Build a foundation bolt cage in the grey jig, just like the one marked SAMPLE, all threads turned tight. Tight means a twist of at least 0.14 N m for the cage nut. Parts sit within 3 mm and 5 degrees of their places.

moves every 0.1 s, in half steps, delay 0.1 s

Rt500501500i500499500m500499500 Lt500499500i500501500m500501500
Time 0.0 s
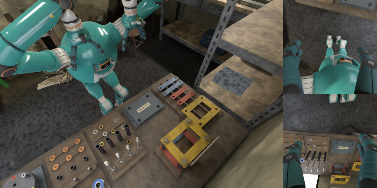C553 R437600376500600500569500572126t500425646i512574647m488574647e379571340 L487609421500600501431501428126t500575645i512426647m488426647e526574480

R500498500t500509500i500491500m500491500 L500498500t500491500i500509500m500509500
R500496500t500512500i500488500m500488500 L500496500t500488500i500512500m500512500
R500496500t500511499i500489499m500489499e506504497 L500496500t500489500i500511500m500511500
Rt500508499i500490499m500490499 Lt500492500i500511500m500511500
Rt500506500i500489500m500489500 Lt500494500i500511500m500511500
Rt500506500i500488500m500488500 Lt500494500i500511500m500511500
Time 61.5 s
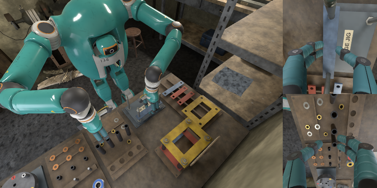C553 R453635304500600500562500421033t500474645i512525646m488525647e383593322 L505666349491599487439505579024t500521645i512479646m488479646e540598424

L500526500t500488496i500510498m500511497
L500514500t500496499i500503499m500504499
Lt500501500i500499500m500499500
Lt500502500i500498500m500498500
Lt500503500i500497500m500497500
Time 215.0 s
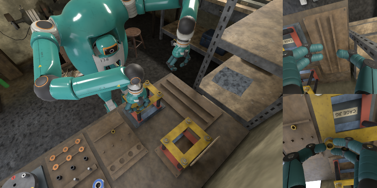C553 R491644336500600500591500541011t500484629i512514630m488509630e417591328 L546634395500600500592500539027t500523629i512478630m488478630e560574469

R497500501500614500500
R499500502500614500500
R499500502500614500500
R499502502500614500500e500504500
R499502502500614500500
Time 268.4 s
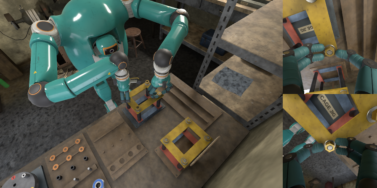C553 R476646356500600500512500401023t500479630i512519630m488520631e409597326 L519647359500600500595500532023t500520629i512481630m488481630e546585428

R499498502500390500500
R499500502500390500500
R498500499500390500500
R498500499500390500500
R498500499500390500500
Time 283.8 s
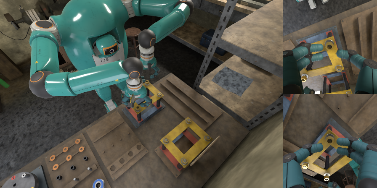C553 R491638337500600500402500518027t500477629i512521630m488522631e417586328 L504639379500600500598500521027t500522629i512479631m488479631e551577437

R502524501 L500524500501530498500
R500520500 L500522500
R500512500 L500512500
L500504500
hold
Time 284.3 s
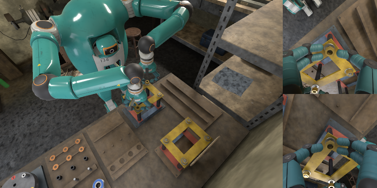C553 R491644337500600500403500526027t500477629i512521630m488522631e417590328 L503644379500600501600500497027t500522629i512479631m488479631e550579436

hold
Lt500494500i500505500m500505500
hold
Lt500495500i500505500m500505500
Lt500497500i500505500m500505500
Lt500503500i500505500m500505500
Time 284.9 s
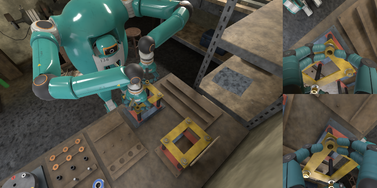C553 R491644337500600500403500526027t500477629i512521630m488522631e417590328 L503644379500600501600500497016t500517629i512484631m488484631e550579436

Lt500501499i500500499m500501499
Lt500498498i500501498m500501498
Lt500498499i500500499
L500500500500526500500t500497500i500502500m500502500
L500500500500572500500t500498500
L500500500500602500500m500502500
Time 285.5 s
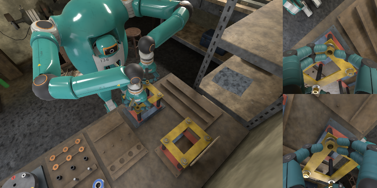C553 R491644337500600500403500526027t500477629i512521630m488522631e417590328 L503644379500600500599500490013t500517628i512486629m488486630e550579436

L500502500500612500500t500498499m500502499
L500502500501614498500t500497499i500502499m500503499
L500502500501616498500t500496498i500503499
L500500500500616500500m500503499
L502500501500614500500t500495497i500504498m500504498e501494503
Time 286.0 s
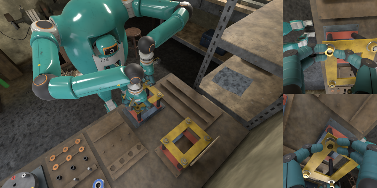C553 R491644337500600500403500526027t500477629i512521630m488522631e417590328 L503644379500600501542500409012t500516629i512487630m488487630e550580436

L502502501499614497500t500495498
L500502500499614497500t500494498i500505498m500505498
L499502502500614500500
L500502500500614500500
L502502501501616498500
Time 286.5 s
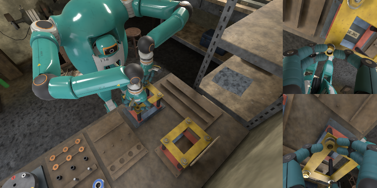C553 R491644337500600500403500526027t500477629i512521630m488522631e417589328 L503644379500600500440500420011t500516629i512487630m488487630e551580436

L500502500501616498500
L500502500500614500500
L502502501500614500500
L502502501501614498500e500496500
L500502500501614498500
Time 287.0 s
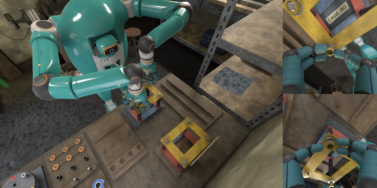C553 R491644337500600500403500526027t500477629i512521630m488522631e417590328 L503644379500600499401500516011t500515629i512487630m488487630e551580436

L501502498500614500500
L500502500500614500500
L500502500500614500500
L500502500501616498500
L500502500501616498500
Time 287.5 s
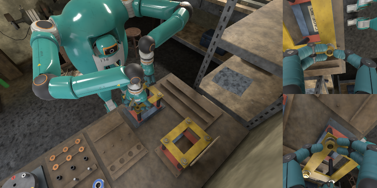C553 R491644337500600500403500526027t500477629i512521630m488522631e417589328 L503644379500600500467500594011t500515629i512487630m488487630e551580436

L500502500500614500500e500496500
Rt500505500i500495500m500495500 L500502500500588500500t500497499i500503499m500503499
L500502500500544500500t500500499i500501500m500501500
Rt500505500i500495500m500495500 Lt500502500i500498500m500498500
Ri500495500m500495500 Lt500503500i500497500m500497500
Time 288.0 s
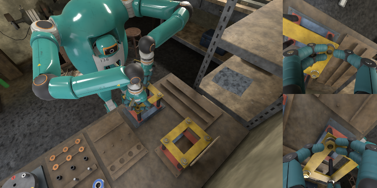C553 R491644337500600500403500526021t500481629i512518630m488518631e417590328 L503645379500600500548500588012t500516629i512487630m488487631e551580436

Rt500502500i500495500m500495500 Lt500504500i500495500m500495500
Rt500503500 Lt500504500
Rt500499500i500501500m500499500 Lt500502500i500497500m500496500
Rt500501499i500499499m500498499 Li500498500m500498500
Rt500504497i500497498m500497498
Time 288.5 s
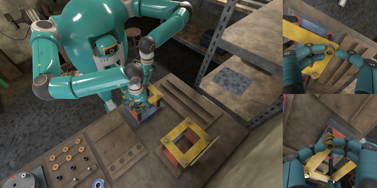C553 R491644337500600500403500526013t500483630i512514631m488514631e417589328 L503645379499600500549500587021t500520629i512482630m488482631e551580436

Ri500496498 Lt500500501
R500500500500526500500t500502498i500498499e498494499 L500500500500476500500
R500500500500572500500t500503499i500496499m500496498 L500500500500432500500
R500500500500602500500t500504499 L500500500500404500500
R500500500500610500500 L500500500500396500500
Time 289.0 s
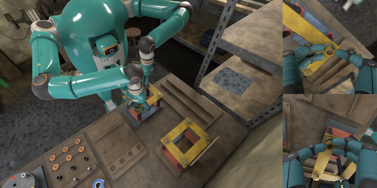C553 R491644337500600500418500558012t500484629i512513630m488513630e417589328 L503645379500600500517500599023t500521630i512481630m488481631e551580436

R500500500500612500500t500505498m500495498 L500500500499394502500
R500500500500612500500i500495498 L500500500499394502500
R500500500500612500500m500494497e500500500 L500500500499394502500e500494500
R500502500500612500500t500506497 L500500500500392500500
R500502500500612500500m500494497 L500500500500392500500
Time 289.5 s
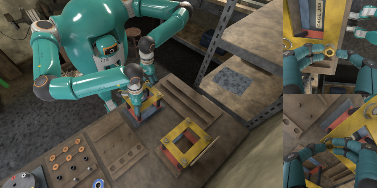C553 R491644337500600500510500599011t500485629i512513630m488513631e417591328 L503645379500600499426500568023t500521630i512481630m488481631e551580436

R500502500500614500500 L500500500499394502500
R500502500500614500500 L500500500499394502500
R500500500500612500500 L501500498499394502500
R501500498500612500500e502502501 L501500498500394500500
R501502498500612500500 L500500500500394500500
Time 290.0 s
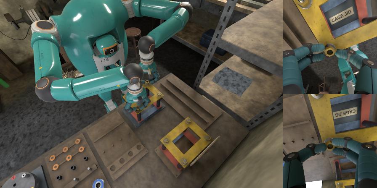C553 R491644337500600500592500540011t500485629i512512630m488513631e417593328 L503645379500600499403500474023t500521630i512481630m488481631e551580436

R500502500500612500500 L500500500499394502500e500494500
R500502500500612500500 L500500500499392502500
R500502500500612500500 L500500500500392500500
R500502500500614500500 L500500500502394501500
R500502500500614500500e502504501 L500500500499394502500
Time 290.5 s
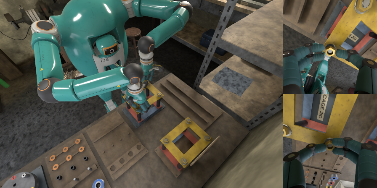C553 R491644337500600500579500439011t500485629i512512630m488513631e417595329 L503645379501600500471500404023t500521630i512481630m488481631e551580436

R500502500500612500500 L500500500499394502500
R501502498500612500500 L500500500499394502500
R501502498500612500500 L500500500500394500500
R500502500500612500500 L500500500500394500500e498494499
R500502500500612500500 L501500498499394502500
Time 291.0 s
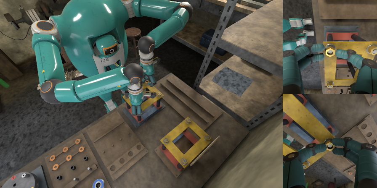C553 R491644337500600499486499401011t500485629i512512630m488513631e418598329 L503645379501600500565500424023t500521630i512481630m488481631e551580436

R500502500501612498500 L501500498499392502500
R500502500500614500500e502510501 L500502500501392503500
R500502500502588501500 L500500500502418501500
R500500500500542500500 L500500500500462500500
L500498500500490500500
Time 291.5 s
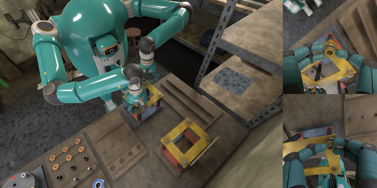C553 R491644337500600500413500451011t500485629i512512630m488513631e418601330 L503645379500600501600500501023t500521630i512481630m488481631e551580436

R500502500500500500500 L500500500
hold
Rt500503499i500497499m500497499 Lt500494500i500505500m500505500
Rt500500501i500499500m500499500
Rt500498500i500502500m500502500 Li500505500m500505500
Rt500497500i500503500m500503500 Lt500501499i500499500m500500499
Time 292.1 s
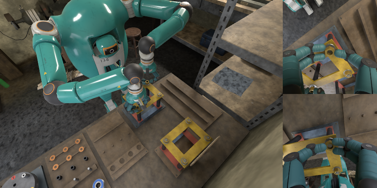C553 R491644337500600500412500453012t500484629i512512631m488513631e418601330 L503645379500600501600500502016t500517630i512484630m488484631e551580436

Rt500496500i500504500m500504500 Lt500499498i500500499m500501499
Rt500496500i500506500m500506500 Lt500496497i500502498m500503498
Rt500498500m500504500 Lt500495497i500504498m500504498
Ri500503500
Li500503500m500504499
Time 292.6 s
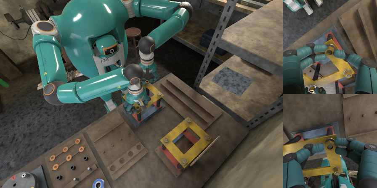C553 R491645337500600500412500452022t500479629i512518631m488519631e418601330 L503645379500600501600500502012t500515628i512486629m488486630e551580436

Lt500496499
R500500500500474500500 L500500500500526500500i500503499
R500500500500428500500 L500500500500572500500t500495498i500503499m500505498
R500500500500396500500 L500500500498604499500t500494498i500504499e500494500
R500498500500386500500 L500500500499614497500t500494497i500504498
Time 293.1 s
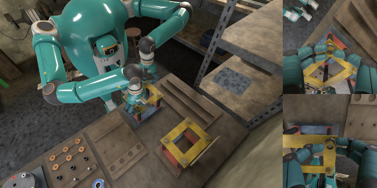C553 R491645337500600500434500425023t500479629i512519631m488519631e418600330 L503645379500600500594501467012t500515629i512487630m488486630e551580436

R500498500500384500500 L499500502501616498500
R500500500500384500500 L499502502501616498500t500494497i500505498m500506498
R500500500500384500500e497484496 L500502500500616500500
R500500500500384500500 L500502500500616500500
R500500500500384500500 L500502500501616498500
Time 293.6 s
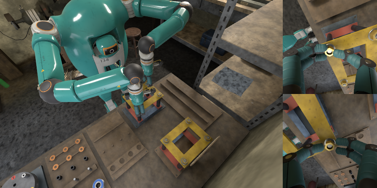C553 R491644336500600500537500407023t500479629i512519631m488519631e418597329 L503645379500600500514500401011t500515629i512487630m488486631e551580436

R500502500500384500500 L500502500501616498500
R500500500500384500500 L500502500500616500500
R500498500500384500500 L502502501500616500500e501496503
R500498500500384500500 L502502501498616499500
R500500500500386500500 L500502500498614499500
